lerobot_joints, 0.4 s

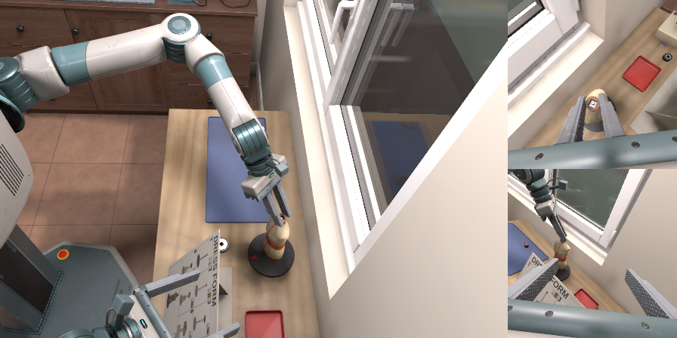R joints 41 39 -12 132 -120 81 4, 629 -191 400, 71 56 -43, 67 -72 17, 128. L joints 99 31 -104 90 -98 52 31, 774 97 254, 43 -28 -86, -55 -84 0, 26. Torso joints 723. Base. Camera 666 -423 1189, 2 58 -81, 99 9 8
{"right_j1.pos": 41.4, "right_j2.pos": 38.5, "right_j3.pos": -11.8, "right_j4.pos": 131.5, "right_j5.pos": -120.1, "right_j6.pos": 81.5, "right_j7.pos": 3.7, "right_grip.pos": 100, "left_j1.pos": 98.8, "left_j2.pos": 31.0, "left_j3.pos": -104.2, "left_j4.pos": 89.8, "left_j5.pos": -97.8, "left_j6.pos": 52.5, "left_j7.pos": 30.6, "left_grip.pos": 20, "t1.pos": 723.4, "forward.pos": 0.0, "left.pos": 0.0, "turn_left.pos": 0.0}

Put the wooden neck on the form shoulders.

{"right_j1.pos": 41.4, "right_j2.pos": 38.5, "right_j3.pos": -11.8, "right_j4.pos": 131.5, "right_j5.pos": -120.1, "right_j6.pos": 81.5, "right_j7.pos": 3.7, "right_grip.pos": 100, "left_j1.pos": 97.6, "left_j2.pos": 30.9, "left_j3.pos": -104.5, "left_j4.pos": 89.8, "left_j5.pos": -99.2, "left_j6.pos": 51.6, "left_j7.pos": 31.2, "left_grip.pos": 1, "t1.pos": 723.5, "forward.pos": -0.1, "left.pos": 0.1, "turn_left.pos": 0.0}
